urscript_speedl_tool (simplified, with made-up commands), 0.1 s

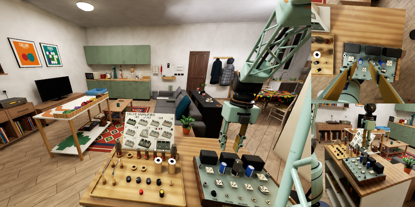R 397 420 480, 1 100 0, 98 -1 -18, 51. Base. Head -17 20. Camera 1545, 0 34 94, 100 0 0

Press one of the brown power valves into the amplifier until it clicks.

speedl(in_tool([0.062, -0.221, 0.038, -0.01, -0.01, 0.06]), a=5)
rq_move(164)
set_base([0.000, 0.000, 0.00])
set_head([0.00, 0.00])
